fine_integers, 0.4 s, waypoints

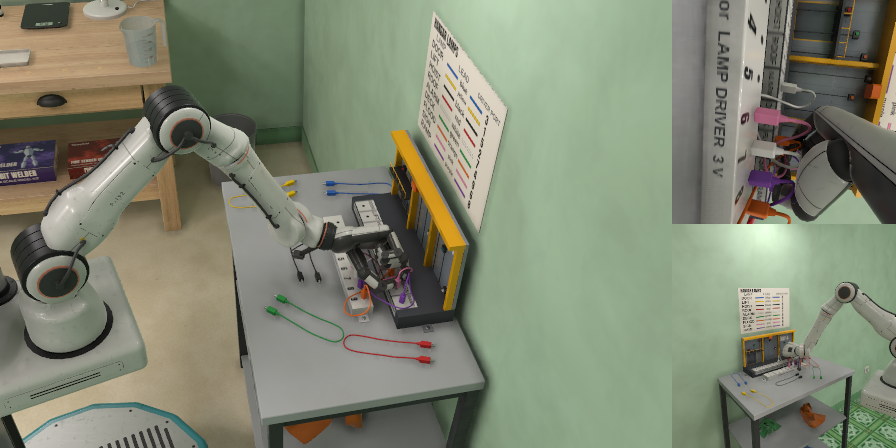R 767 -130 859, 30 -81 -50, 95 26 14, 0, tips 23 52 154, 27 79 157, 9 64 89, -14 61 79, -31 60 72. Base. Camera 66 -1074 2033, 37 66 -65, 89 -45 4
76678,-13047,85851,13821,16598,-6256,0,2292,5219,15395,2680,7917,15741,904,6419,8852,-1423,6114,7910,-3132,5983,7173,0,0,0

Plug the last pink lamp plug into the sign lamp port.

76433,-12944,84797,13812,16521,-6220,0,2683,7267,14402,2980,5805,14431,905,6422,8847,-1444,6153,7880,-3072,5979,7173,-11,13,0
